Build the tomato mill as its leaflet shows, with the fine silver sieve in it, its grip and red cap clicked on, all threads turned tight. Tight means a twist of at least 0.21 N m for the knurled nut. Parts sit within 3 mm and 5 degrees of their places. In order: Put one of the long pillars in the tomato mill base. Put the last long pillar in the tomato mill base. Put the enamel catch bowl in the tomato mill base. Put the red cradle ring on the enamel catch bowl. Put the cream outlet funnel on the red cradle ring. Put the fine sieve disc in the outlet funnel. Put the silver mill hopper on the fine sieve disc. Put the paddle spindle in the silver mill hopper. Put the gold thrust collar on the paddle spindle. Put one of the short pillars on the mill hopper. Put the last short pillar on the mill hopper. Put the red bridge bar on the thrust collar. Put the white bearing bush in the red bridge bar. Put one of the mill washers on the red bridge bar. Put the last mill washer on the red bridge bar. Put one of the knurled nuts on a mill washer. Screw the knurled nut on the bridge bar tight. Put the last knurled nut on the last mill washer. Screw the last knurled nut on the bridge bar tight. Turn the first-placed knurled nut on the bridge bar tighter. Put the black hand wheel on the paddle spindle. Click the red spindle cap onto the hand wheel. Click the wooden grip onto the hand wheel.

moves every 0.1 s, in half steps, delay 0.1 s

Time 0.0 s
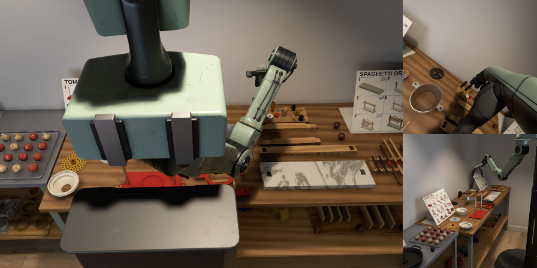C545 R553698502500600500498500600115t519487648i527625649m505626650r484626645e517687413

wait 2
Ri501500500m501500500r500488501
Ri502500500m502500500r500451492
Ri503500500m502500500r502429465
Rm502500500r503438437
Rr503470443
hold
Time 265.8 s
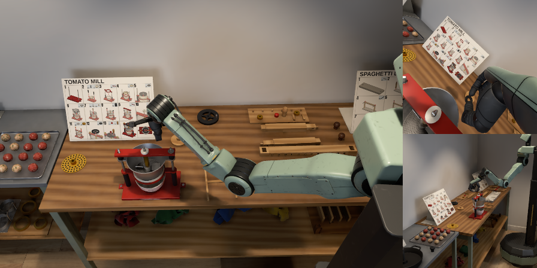C545 R446723473500600500477500597007t522536629i524573631m508553578r486551569e523706410

R409486448502496501500
R409490448502496501500
R418494452501496503500
R439496464
R463498479
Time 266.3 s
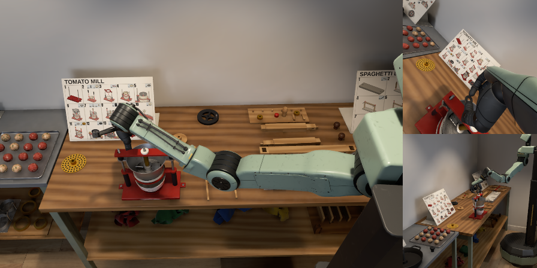C545 R422720459501600500473500596007t522536629i524573631m508553578r486551569e511689403

R484498491
R496498500
hold
hold
hold
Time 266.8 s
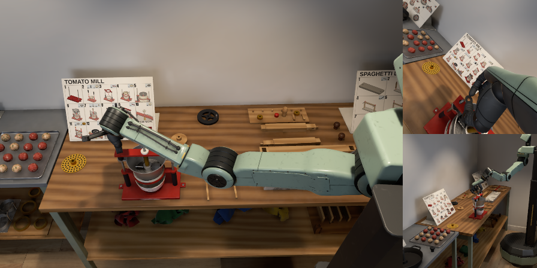C545 R418720457500600500473500596007t522536629i524573631m508553578r486551569e509686403

hold
hold
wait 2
R496514500
R492526503
R494526504
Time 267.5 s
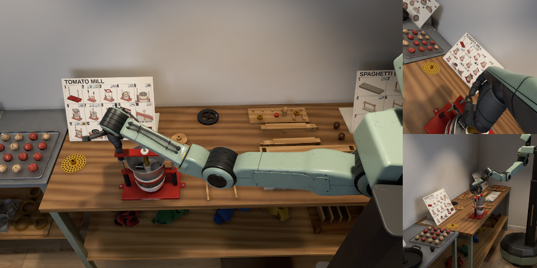C545 R418722458500600500473500596007t522536629i524573631m508553578r486551569e509686403

R497522503
R498516499t501503499i501495497
R500512500
hold
Rt500504499
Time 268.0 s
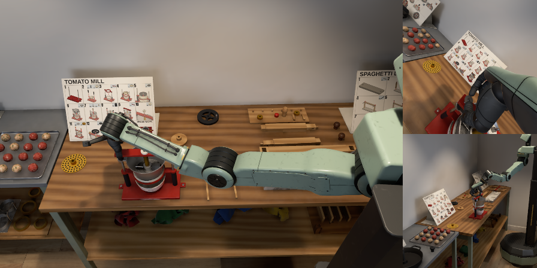C545 R417727458500600500473500596007t523536629i525571629m508553578r486551569e509687403

Ri500497499
hold
hold
R500504500
R499504502
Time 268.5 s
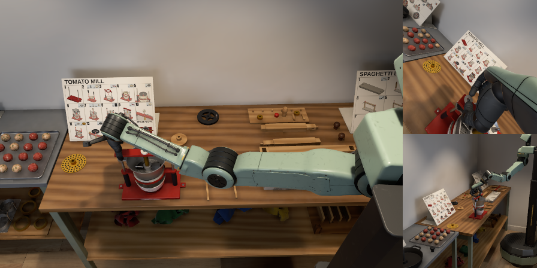C545 R417727458499600500473500596007t523536629i524571629m508553578r486551569e509686403

R498504499
R499504497
R501504496
R505504498
R504504500
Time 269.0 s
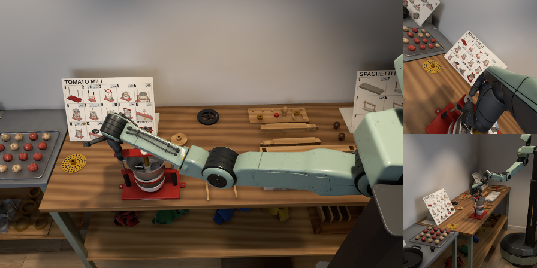C545 R417727458499600500473499596007t522536629i524571629m508553578r486551569e510687403

R503504503
R501504503
R500502500
hold
hold
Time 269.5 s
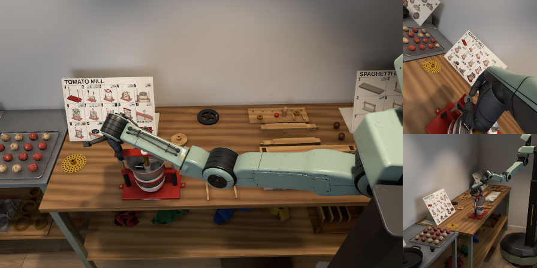C545 R417727458499600500473500596007t522536630i524571629m508553578r486551569e510687403

R499504502t500504498i500498501
R497504503
R496504500
R496504499
R500504496
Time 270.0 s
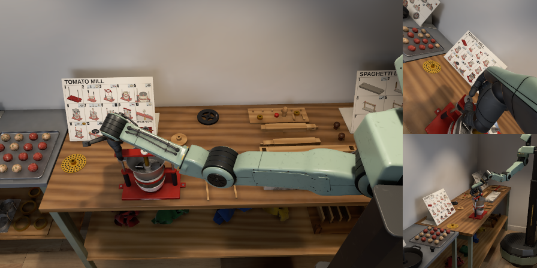C545 R416727458499600500473499596007t522536629i524571630m508553578r486551569e509686403

R504504495
R506506496
R507506499
R506506502
R504506506
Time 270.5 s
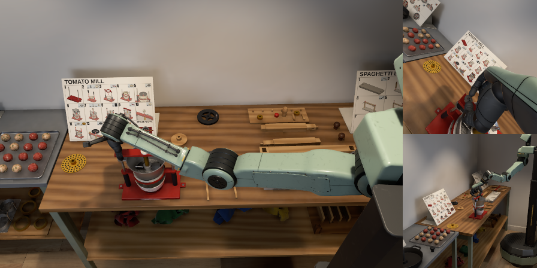C545 R417727458499600501473499596007t522537629i524571630m508553578r486551569e510688403

R501504507
R498504506
R497504501
R499504497
hold
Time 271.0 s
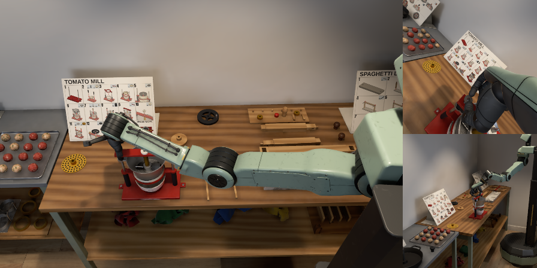C545 R417727458499600500473499596007t522537629i524571630m508553578r486551569e510687403

Rt501504498
hold
hold
R503490497
R506476496
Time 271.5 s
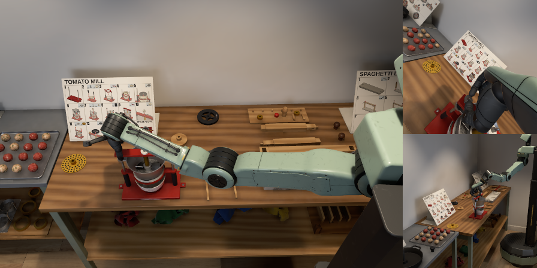C545 R417726458499600500473500596006t522537629i524572631m508553578r486551569e510687403

R506468496
R505470498
R504480500
hold
hold
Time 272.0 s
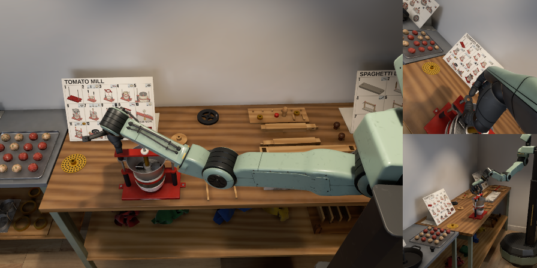C545 R418720457499600500473499596006t522537629i524572631m508553578r486551569e510687403

R500500500
hold
hold
hold
R499512502496500505500
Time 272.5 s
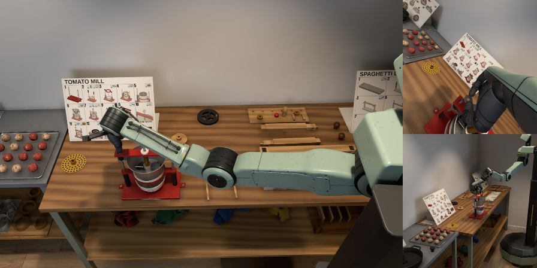C545 R418720457500600500473500596006t522537629i524572631m508553578r486551569e509687403

R496524505493500508500
R495528507494500509500
R497522503494500509500
R500520500
R500514500
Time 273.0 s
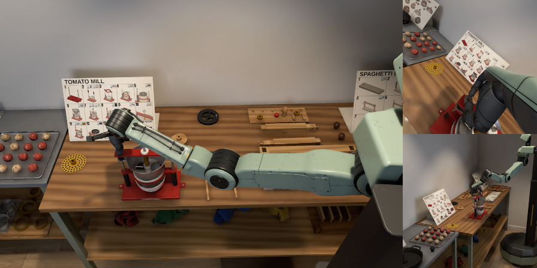C545 R417726458493600495473503596006t522537629i524572631m508553578r486551569e512691404

Ri501496498
hold
R500506500500500500500
R500506500
hold
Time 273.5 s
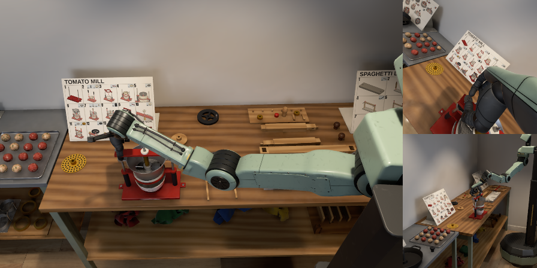C545 R417727458492600495473502596006t523537629i524571630m508553578r486551569e512691404

R499506502
hold
R498506499
R500506496
R503506497
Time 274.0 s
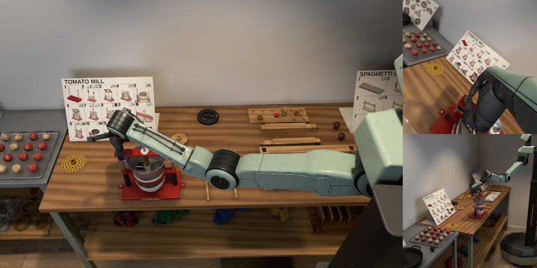C545 R417727458492600495473502596007t523537629i524571630m508553578r486551569e512691405

R505506498
R506506502
R503506503
hold
R500506500
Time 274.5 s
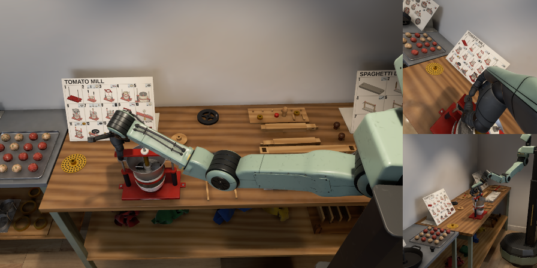C545 R417727458492600495473502596007t523537629i524571630m508553578r486551569e512692404

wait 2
R497506501
R497506503
R497506501
R499506497
R500506496
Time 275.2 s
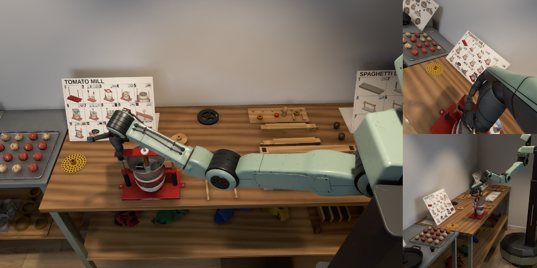C545 R417727458492600495473502596007t523537629i524571630m508553578r486551569e512691404

R502506494
R506506496
R507506499
R506506502
R504506506
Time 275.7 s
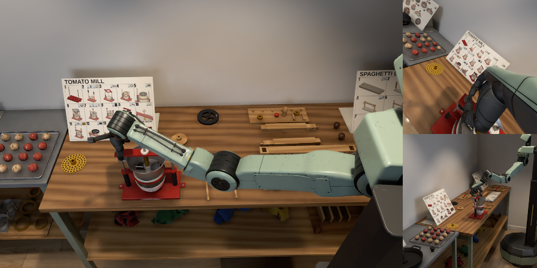C545 R417727458492600495473502596007t523537629i524571630m508553578r486551569e512692404

R501506507
R498506506
R497506501
R499504497
hold
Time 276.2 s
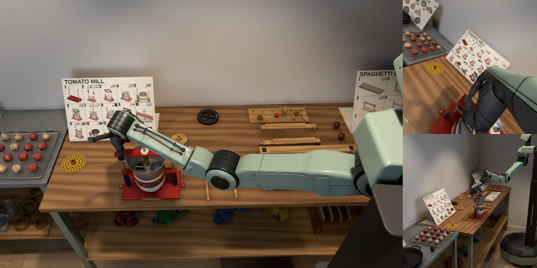C545 R417728459493600495473503596006t522537629i524571631m508553578r486551569e512692405

hold
hold
R499506497504500495500
R499514497506498491500
R499514497506498491500
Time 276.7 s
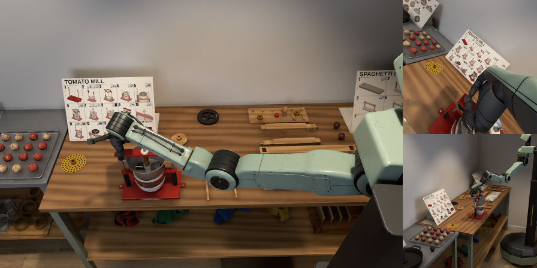C545 R417729459496600497473502596006t522537629i524572631m508553578r486551569e511690404

R499512497506500491500
R499508497
R499504497503500499500
hold
hold
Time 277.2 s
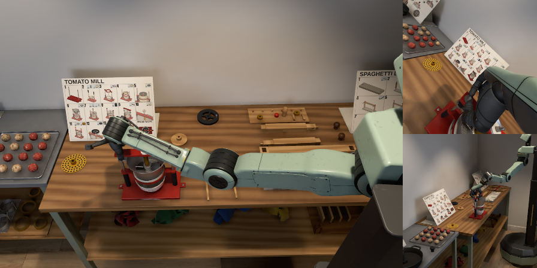C545 R417731459500600500473500596006t522537629i524572631m508553578r486551569e510688403

Rt500502499i500498499
Rt501500500i500499500
Rt500499500i500501500
hold
Rt500498500i500502500
Rt500498500
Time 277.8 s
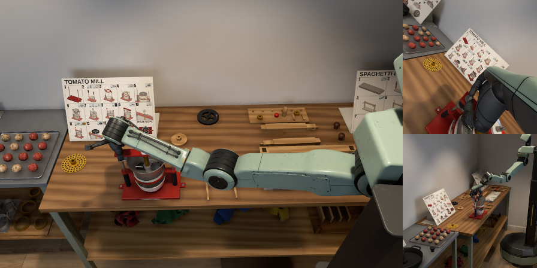C545 R417731458500600500473500596008t522536629i524573631m508553578r486551569e510688403

Rt500495500i499506500m500500501r500500501
Rt500492501i499512500m500499505r500499505
Ri498514499m500500507r500499506
Rt500497500i498512499m500500507r500499506
Ri499504500m500500506r500499505
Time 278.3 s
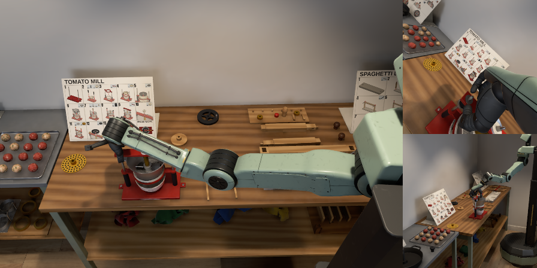C545 R417731458500600500473500596023t522528629i522587630m508553585r487550575e510689403

Ri500498501r500499504
Ri500495501m500500503
hold
Ri500498500m500500501r500500501
hold
R500492500
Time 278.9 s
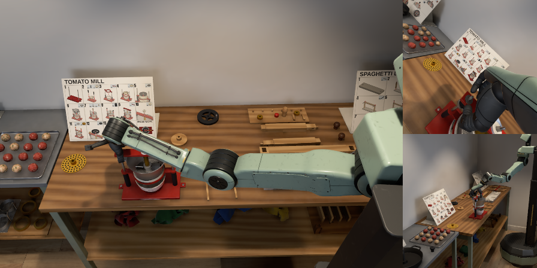C545 R417731458500600500473500596021t522528629i522584631m508553589r487549579e510689403

R500478500
R500470500
R500470500
R502478501
hold
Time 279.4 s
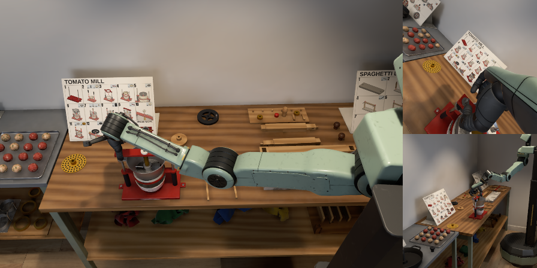C545 R417725458500600500473500596021t522528629i522584631m508553589r487549580e509686403

R500500500
hold
hold
Rt500500501i500501502
Rt500494510i498510512
Rt501479519i497525519
